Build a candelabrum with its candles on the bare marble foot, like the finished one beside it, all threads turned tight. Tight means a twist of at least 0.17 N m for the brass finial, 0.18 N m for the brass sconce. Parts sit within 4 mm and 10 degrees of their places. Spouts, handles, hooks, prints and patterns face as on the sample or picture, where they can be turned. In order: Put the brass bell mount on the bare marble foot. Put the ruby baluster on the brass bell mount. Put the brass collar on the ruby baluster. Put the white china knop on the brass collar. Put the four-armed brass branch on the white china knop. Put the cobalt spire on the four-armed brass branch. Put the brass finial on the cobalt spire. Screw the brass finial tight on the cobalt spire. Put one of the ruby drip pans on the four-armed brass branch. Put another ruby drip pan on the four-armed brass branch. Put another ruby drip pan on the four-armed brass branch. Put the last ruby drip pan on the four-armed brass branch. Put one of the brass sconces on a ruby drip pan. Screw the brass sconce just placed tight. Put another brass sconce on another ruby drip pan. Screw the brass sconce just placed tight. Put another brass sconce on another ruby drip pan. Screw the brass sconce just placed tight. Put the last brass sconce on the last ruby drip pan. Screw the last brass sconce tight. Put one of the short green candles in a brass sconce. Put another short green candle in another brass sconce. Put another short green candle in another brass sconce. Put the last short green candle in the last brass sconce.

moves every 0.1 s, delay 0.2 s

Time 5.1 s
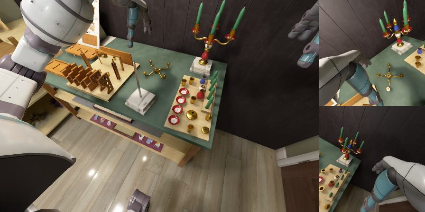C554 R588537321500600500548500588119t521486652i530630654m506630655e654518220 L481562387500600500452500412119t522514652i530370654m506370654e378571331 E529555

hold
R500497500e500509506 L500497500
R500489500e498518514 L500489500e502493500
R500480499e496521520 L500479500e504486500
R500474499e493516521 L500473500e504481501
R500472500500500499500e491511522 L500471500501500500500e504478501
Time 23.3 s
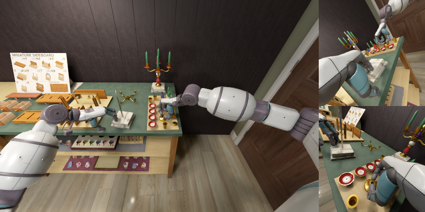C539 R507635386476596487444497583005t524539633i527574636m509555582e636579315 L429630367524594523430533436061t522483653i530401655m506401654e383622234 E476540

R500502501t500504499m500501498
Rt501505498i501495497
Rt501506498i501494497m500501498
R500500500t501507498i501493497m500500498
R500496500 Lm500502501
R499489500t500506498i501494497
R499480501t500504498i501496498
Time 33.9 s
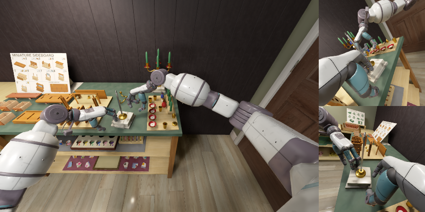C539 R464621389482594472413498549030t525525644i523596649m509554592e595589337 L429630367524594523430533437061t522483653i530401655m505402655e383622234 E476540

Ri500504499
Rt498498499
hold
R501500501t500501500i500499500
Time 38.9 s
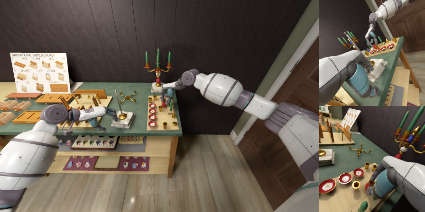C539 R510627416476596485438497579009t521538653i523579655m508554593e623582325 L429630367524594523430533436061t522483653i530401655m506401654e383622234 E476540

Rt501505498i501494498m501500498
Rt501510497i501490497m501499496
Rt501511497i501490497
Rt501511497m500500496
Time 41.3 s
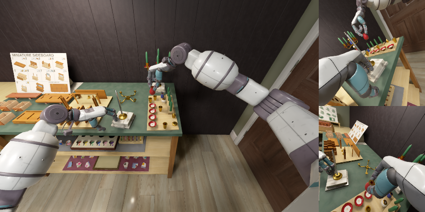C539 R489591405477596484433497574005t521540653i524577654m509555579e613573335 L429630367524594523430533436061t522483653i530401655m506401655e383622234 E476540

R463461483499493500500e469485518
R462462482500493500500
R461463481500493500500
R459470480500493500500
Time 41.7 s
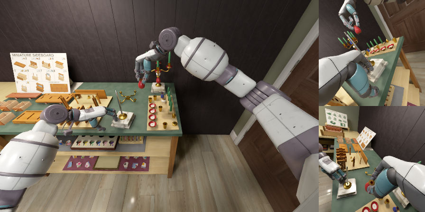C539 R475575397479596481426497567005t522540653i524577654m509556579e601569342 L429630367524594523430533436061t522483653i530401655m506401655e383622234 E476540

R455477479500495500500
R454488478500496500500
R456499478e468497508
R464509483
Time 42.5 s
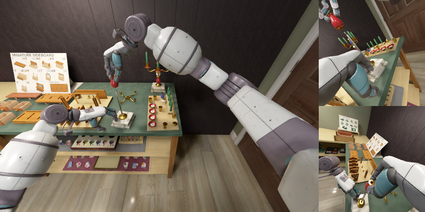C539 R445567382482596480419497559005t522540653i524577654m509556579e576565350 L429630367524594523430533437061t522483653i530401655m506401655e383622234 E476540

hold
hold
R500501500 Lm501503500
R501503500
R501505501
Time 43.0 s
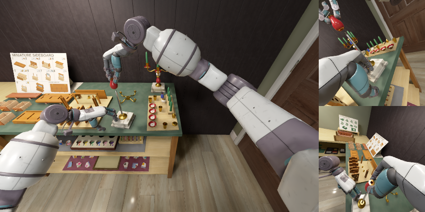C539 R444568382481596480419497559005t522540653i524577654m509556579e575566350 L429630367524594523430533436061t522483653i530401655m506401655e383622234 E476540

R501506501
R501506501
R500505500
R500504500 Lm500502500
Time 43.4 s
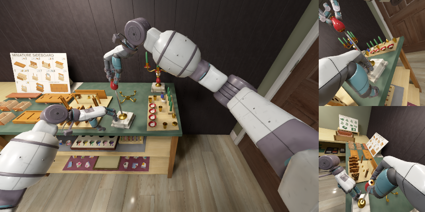C539 R444569382481596480419497559005t522540653i524577654m509556579e576567350 L429630367524594523430533436061t522483653i530401655m506401654e383622234 E476540

R500504500 Lm499502500
R500505501
R500506501
R500506501
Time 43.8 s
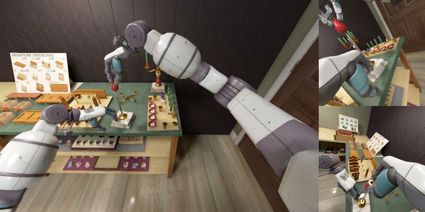C539 R445571382481596480419497559005t522540653i524577654m509556579e577568349 L429630367524594523430533436061t522483653i530401655m506401654e383622234 E476540

R500506500
R500506500
R500506501
R499506501
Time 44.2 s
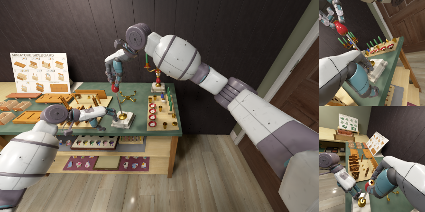C539 R445573382481596480419497559005t522540653i524577654m509556579e577569349 L429630367524594523430533437061t522483653i530401655m506401654e383622234 E476540

R499506501
Lm500502501
hold
R500500501
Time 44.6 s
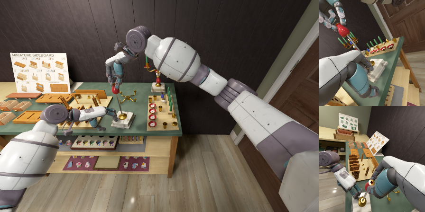C539 R445575382481596480419497559005t522540653i524577654m509556579e577570349 L429630367524594523430533437061t522483653i530401655m506401654e383622234 E476540

hold
hold
R500507500
R500515500
R500523501
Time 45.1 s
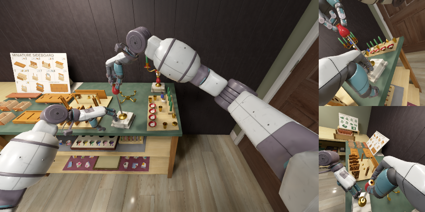C539 R445576382481596480419497559005t522540653i524577654m509556579e577570349 L429630367524594523430533437061t522483653i530401655m506401655e383622234 E476540

R500528501e506510496 Lm501502500
R500533501
R500537501
R499540500 Lm500502500
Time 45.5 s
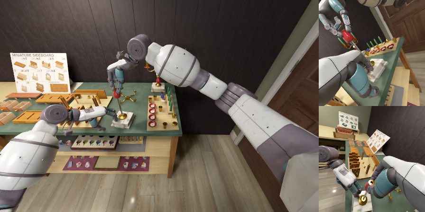C539 R445584382482596480419497559005t522540653i524577654m509556579e579574347 L429630367524594523430533436061t522483653i530401655m506401655e383622234 E476540

R499540500
R499537501
R500534501
R500528501e504510495
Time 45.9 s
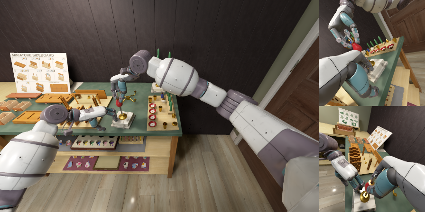C539 R445599382481596480419497559005t522540653i524577654m509556579e581581345 L429630367524594523430533436061t522483653i530401655m506401654e383622234 E476540

R500524500e503507496
R500516501
R500511500
R500505500
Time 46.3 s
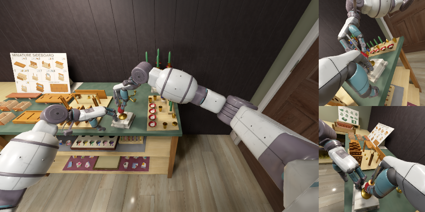C539 R445611382481596480419497559006t522540653i524577654m509556579e582586342 L429630367524594523430533436061t522483653i530401655m506401654e383622234 E476540

hold
hold
Rt501505499i501495499
R499501501t499500500i500499500
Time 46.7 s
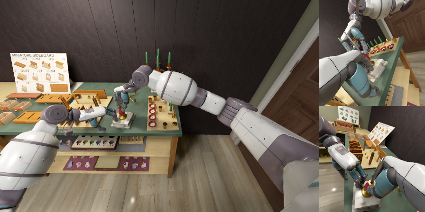C539 R445613382481596480419497559007t522539653i524577655m509556579e583587342 L429630367524594523430533436061t522483653i530401655m506401654e383622234 E476540

Rt500499500i500501500
hold
Rt500499500i500501500
Ri500501500
Rt500496500i499504500
Ri499504500 Lm499502501
Ri499502500
Rt500498500m500499506
Ri500501500m500498509
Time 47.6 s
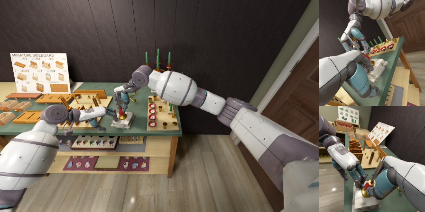C539 R445614382481596480419497559013t522535653i523582655m509556579e582587342 L429630367524594523430533436061t522483653i530401655m506401654e383622234 E476540

R500501501m500498509
R501497501m500498505 Lm500502500
R502488501t500499500m500499504
R510480501m500500503 Lm501501500
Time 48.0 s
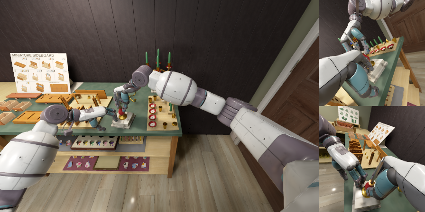C539 R445614382481596480419497559014t522534653i523583655m509553588e582587342 L429630367524594523430533437061t522483653i530401655m505401655e383622234 E476540

R523478502
R534483504m499501502
R537488504
R529494503m500501502 Lm500502500
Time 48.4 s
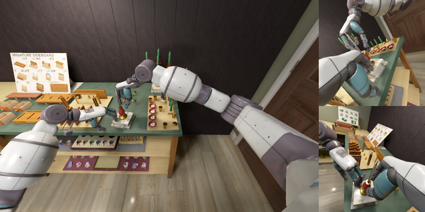C539 R451606382481596480419497559014t522533653i523583655m509553591e586584342 L429630367524594523430533437061t522483653i530401655m506401654e383622234 E476540

Rm500501501
R502500501
Lm500502501
hold
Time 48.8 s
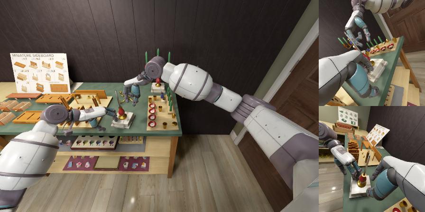C539 R460604383481596480419496559015t522533653i523583655m509554593e595583340 L429630367524594523430533436061t522483653i530401655m506401654e383622234 E476540

hold
Rt499495501i499507501
Rt499481503i498521503
Rt500467502i499532501
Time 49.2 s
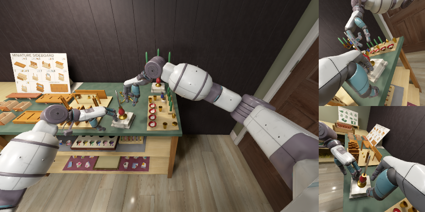C539 R460604383481596480419497559015t522533653i523583655m508554593e595582340 L429630367524594523430533436061t522483653i530401655m506401655e383622234 E476540

Rt501464499i500537497
Rt501471496i500526496
Lm500502500
hold
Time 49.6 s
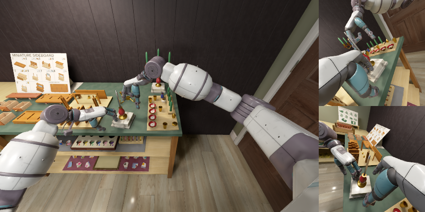C539 R460604383481596480419497559070t522498655i522622655m508554593e595582340 L429630367524594523430533436061t522483653i530401655m506401655e383622234 E476540

hold
R509502499500499500500t500502501i500498501
R517504498500498500500t500506501i500495501e518496495
R523505497500498500500t500509501i500492501 Lm500503500
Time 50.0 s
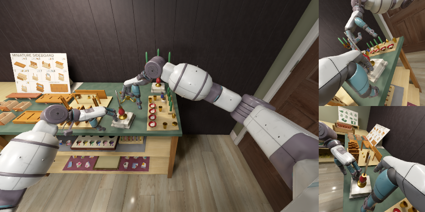C539 R460604383481596480419497559084t522487652i522628653m508554593e595582340 L429630367524594523430533436061t522483653i530401655m506401655e383622234 E476540

R523505497500497500500t500511501i500490501
R522505496499497500500t500510500i500490500
R522506497499497500500t500507500i500490500
R521506496i500490500
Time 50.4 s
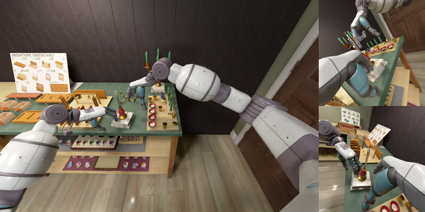C539 R469605382482596480417496556069t522496653i522617655m508554593e603581337 L429630367524594523430533436061t522483653i530402655m506401654e383622234 E476540

R521505497500497500500t500501498i500490496
R522505497500497499500t500505499i501489490
R522505497499497499500t500508500i502490485 Lm501503500
R522505497499497500500t500509499i503491485
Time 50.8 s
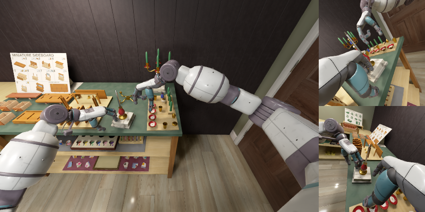C539 R478607380483596479415496553055t522503653i522603653m508554593e611581333 L429630367524594523430533436061t522483653i530401655m506401654e383622234 E476540

R521506496500497500500t500510492i502491490
R522506496500497500500t502512484i501496495 Lm500503500
R521505496t502511482i500497499 L500504500
R522505497499498500500t501509487i500498500
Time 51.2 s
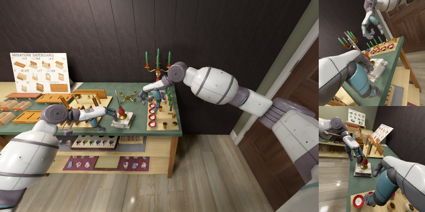C539 R487609378484596478413497550036t522515649i525590636m508554593e618580329 L429630367524594523430533436061t522483653i530401655m506401654e383622234 E476540

R521505497499497500500t499502499i500499500
R522506497500497499500t499500503i500496499m500500498
R522506497500497499500t500500499i500499500m501500500e517491490
R522505497500497500500t501503496m500500501
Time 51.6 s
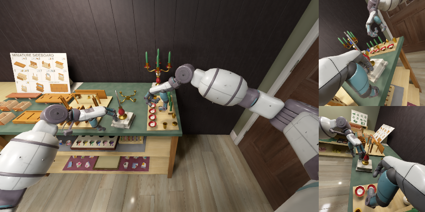C539 R496611377484596477412497547026t523525636i525588635m508554593e625578325 L429630367524594523430533436061t522483653i530401655m506401654e383622234 E476540

R521506497499497500500m500500501
R521508496499498500500t501503499
R521508497500498500500i500499500m500500499
R521508497500498500500i500501500m499500500
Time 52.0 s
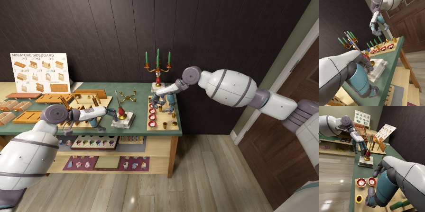C539 R505613375486596476410497543023t524527633i525587635m509554593e632575321 L429630367524594523430533436061t522483653i530402655m506401654e383622234 E476540

R520509498t500501500m499500500 Lm499502501
R519511498499499500500i500501500m500500501
R519513498499499500500m501500500
R518514498
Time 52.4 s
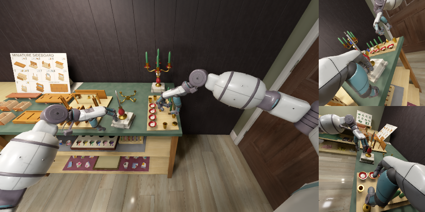C539 R513617374486596476409497541021t525529633i525588635m508554593e638573316 L429630367524594523430533436061t522483653i530401655m506402654e383622234 E476540

R517516499
R515517499
R513519499
R510520499
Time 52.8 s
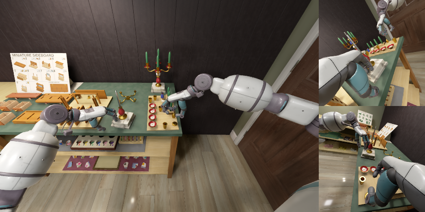C539 R520622373486596475409497541021t525529633i525588635m509554593e643571312 L429630367524594523430533437061t522483653i530401655m505402655e383622234 E476540

R507522500 Lm500501500
R504523500
R502522500 Lm501501500
R501514500
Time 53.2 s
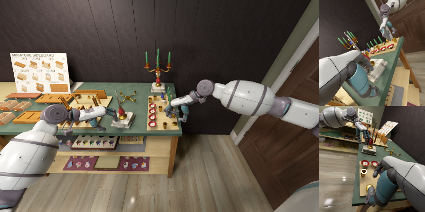C539 R524631373486596475409497541021t525529633i525588635m509554593e645571309 L429630367524594523430533437061t522483653i530401655m505401655e383622234 E476540

hold
hold
hold
hold
R500502501e500498501 Lm500502500
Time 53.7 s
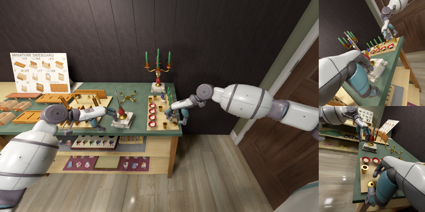C539 R525635372486596475409497541021t525529633i525588635m509554593e645573308 L429630367524594523430533436061t522483653i530401655m506401654e383622234 E476540

R499504501e499498502
R499506501
R499506501501499500500
R500507501
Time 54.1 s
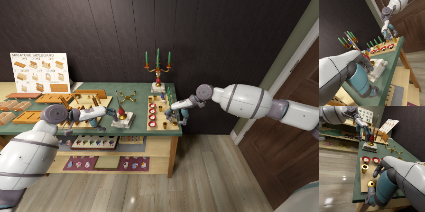C539 R525636372486596475409497541021t525529633i525588635m509554593e645572308 L429630367524594523430533436061t522483653i530401655m506401654e383622234 E476540

R500507501
R500506500
R499505500
R500504500
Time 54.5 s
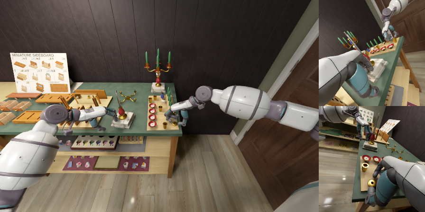C539 R525639373486596476408497540021t525529633i525588635m509554593e645573309 L429630367524594523430533436061t522483653i530401655m506401654e383622234 E476540

R500504500
R500504500 Lm500502501
R500504501
R500504501
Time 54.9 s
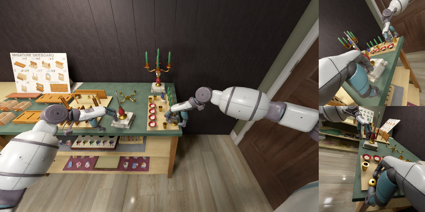C539 R525640373486596476408497540021t525529633i525588635m509554593e645574308 L429630367524594523430533436061t522483653i530401655m506401654e383622234 E476540

R500500500
Rt499500501
hold
hold
hold
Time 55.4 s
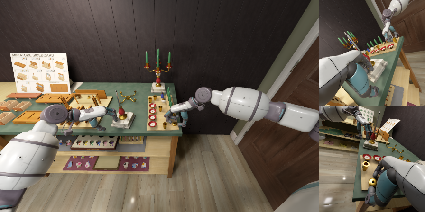C539 R525640373486596476408497540021t524529633i525588635m509554593e645574308 L429630367524594523430533436061t522483653i530401655m506401655e383622234 E476540

R499501501
R500500501
R500497501 Lm499502500
R500496501i500499500
R499497501i501495500
hold
Ri500495500
